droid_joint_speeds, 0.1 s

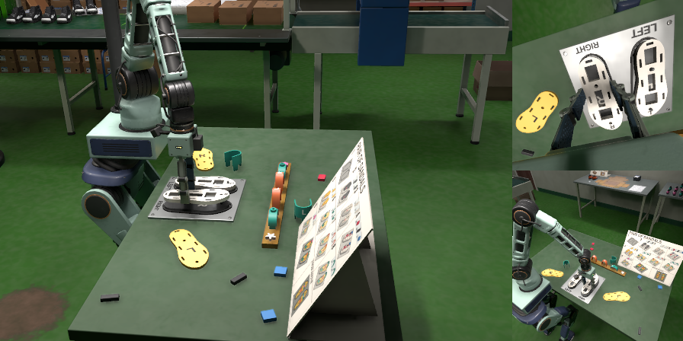R joints 46 19 -8 127 5 34 -59, 249 -301 880, 0 0 -100, -1 100 0, 56. Torso joints 328. Base. Camera 642 -1670 1616, -13 89 -43, 99 13 -3

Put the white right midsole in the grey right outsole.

[0.01, 0.08, 0.02, 0.04, 0.03, -0.12, -0.01, 0.66, 0.000, 0.000, 0.000, 0.00]
